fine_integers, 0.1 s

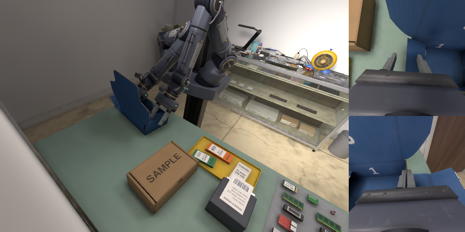R 505 -118 873, 89 -12 -44, -13 -99 0, 2. L 513 115 899, 61 -10 -79, -16 -99 1, 56. Base. Camera 959 497 1405, -66 -42 -63, -60 80 10
50458,-11808,87276,25950,-1733,16270,201,51263,11533,89931,29080,-2293,9970,5625,0,0,0

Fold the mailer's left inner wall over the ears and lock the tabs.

50482,-11754,86925,25723,-1632,16625,6,51487,11364,88898,29134,-2281,9981,3021,6,1,-1
